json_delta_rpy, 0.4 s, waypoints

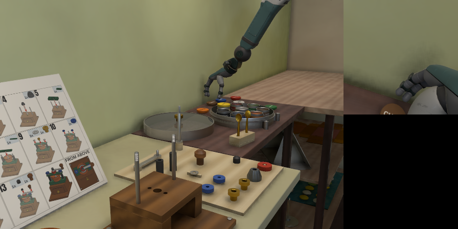R 736 -37 914, 10 23 -97, 91 -40 0, 61, tips 15 9 124, 24 84 125, 6 85 125. Base. Camera 160 1484 1250, 45 -86 -26, -89 -46 -1

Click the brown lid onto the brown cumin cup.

{"arm": {"position": {"x": 5.7, "y": -11.0, "z": -13.7}, "rotation": {"roll": 0.0, "pitch": -0.2, "yaw": -0.4}, "grip": 0.64, "thumb": {"thumb_x": -0.9, "thumb_y": -0.7, "thumb_z": -0.1}, "index": {"index_x": 0.7, "index_y": -0.8, "index_z": -0.1}, "middle": {"middle_x": 0.0, "middle_y": -1.2, "middle_z": -0.1}}, "base": {"forward": -0.1, "left": 0.0, "turn_left": 0.0}}
